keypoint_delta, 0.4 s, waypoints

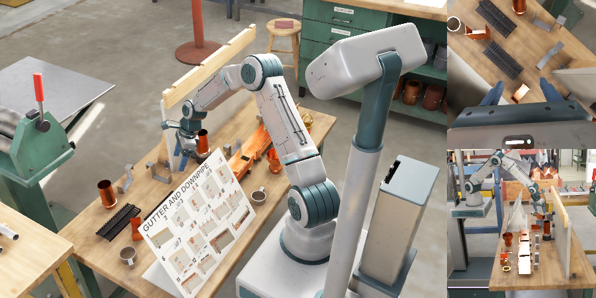R -204 1046 1210, -33 94 -9, -27 -1 96, 78. Base. Camera 1211, -2 64 77, 100 4 0

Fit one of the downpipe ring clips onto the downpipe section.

R448516440565500488479501439
